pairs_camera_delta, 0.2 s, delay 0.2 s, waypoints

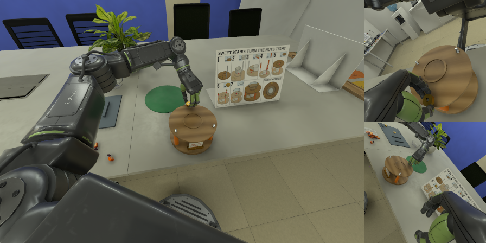R 437 -43 247, 1 66 75, -63 -58 51, 36, tips 15 21 125, 23 72 125, 6 73 125, -10 40 66, -22 39 60. L 31 -86 560, 1 65 76, -63 -59 51, 19, tips 16 -29 124, 24 -64 126, 6 -63 126, -10 -43 56, -22 -42 51. Base. Head 20 50. Camera 509, 0 -64 -77

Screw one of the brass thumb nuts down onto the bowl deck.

R: position x=+0 y=+0 z=+0 rotation rx=+0.2 ry=+0.1 rz=-0.3 grip=+1 thumb thumb_x=+0 thumb_y=+0 thumb_z=+0 index index_x=+0 index_y=+1 index_z=+0 middle middle_x=+0 middle_y=+0 middle_z=+0 ring ring_x=+0 ring_y=+0 ring_z=-1 little little_x=+0 little_y=+0 little_z=+0 | L: position x=+0 y=-1 z=+1 rotation rx=+0.6 ry=+24.2 rz=+28.9 grip=-14 thumb thumb_x=-2 thumb_y=-11 thumb_z=-3 index index_x=-1 index_y=+8 index_z=-2 middle middle_x=+0 middle_y=+7 middle_z=-2 ring ring_x=+0 ring_y=+0 ring_z=+0 little little_x=+0 little_y=+0 little_z=+0 | base forward=+0 left=+0 turn_left=+0.0 | head pan=+0.0 tilt=-0.4
